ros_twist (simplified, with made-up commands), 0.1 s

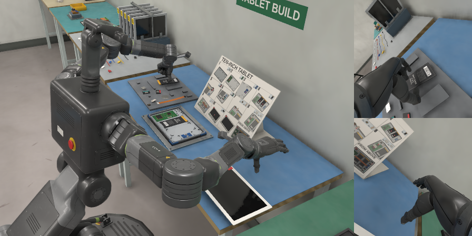R 474 -480 105, 41 -8 -91, 91 -4 42, 96, tips 15 -12 123, 21 106 124, 4 106 125, -13 107 122, -28 104 102. L 676 348 41, 0 0 -100, -40 -92 0, 33, tips 16 -13 110, 15 -80 111, 6 -44 74, -10 -40 66, -22 -39 60. Base. Camera -371 -975 878, 54 64 -55, 77 -64 1

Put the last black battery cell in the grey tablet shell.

right_twist: {linear: {x: 0.000, y: 0.000, z: 0.000}, angular: {x: 0.00, y: 0.00, z: 0.00}}
right_gripper: {position: 0.096}
right_thumb: {thumb_x: 0.000, thumb_y: 0.000, thumb_z: 0.000}
right_index: {index_x: 0.000, index_y: 0.000, index_z: 0.000}
right_middle: {middle_x: 0.000, middle_y: 0.000, middle_z: 0.000}
right_ring: {ring_x: 0.000, ring_y: 0.000, ring_z: 0.000}
right_little: {little_x: 0.000, little_y: 0.000, little_z: 0.000}
left_twist: {linear: {x: 0.006, y: 0.007, z: -0.009}, angular: {x: 0.00, y: 0.00, z: 0.00}}
left_gripper: {position: 0.034}
left_thumb: {thumb_x: 0.000, thumb_y: 0.000, thumb_z: 0.000}
left_index: {index_x: 0.000, index_y: 0.000, index_z: 0.000}
left_middle: {middle_x: 0.000, middle_y: 0.000, middle_z: 0.000}
left_ring: {ring_x: 0.000, ring_y: 0.000, ring_z: 0.000}
left_little: {little_x: 0.000, little_y: 0.000, little_z: 0.000}
cmd_vel: {linear: {x: 0.000, y: 0.000}, angular: {z: 0.00}}
